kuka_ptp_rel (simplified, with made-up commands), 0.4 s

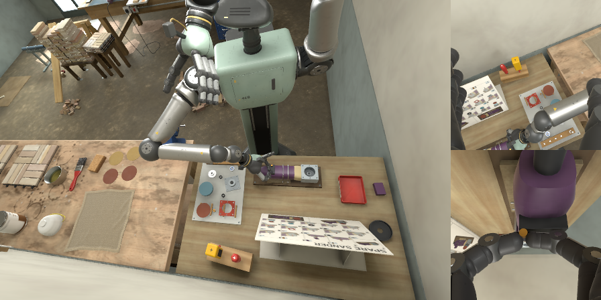R joints 70 49 -96 133 -40 -21 -17, 364 0 85, 11 63 -77, -99 13 -4, 2, tips 0 -12 129, 23 93 137, 0 8 131, -23 93 137. L joints 163 -1 -82 80 -77 25 -120, 388 -188 707, 69 -38 -61, -58 -80 -15, 126, tips 0 76 145, 23 -74 147, 0 -74 147, -23 -74 147. Torso joints 794. Base. Camera 792 -35 1087, -50 -15 -85, 6 98 -21

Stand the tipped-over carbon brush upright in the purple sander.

R: PTP_REL {A1 0.60, A2 -0.04, A3 0.35, A4 0.40, A5 -0.65, A6 0.24, A7 0.96}
R: GRIP(0.0)
R: SET_index({index_x 0.0, index_y -1.0, index_z -0.1})
R: SET_ring({ring_x 0.0, ring_y -1.1, ring_z 1.0})
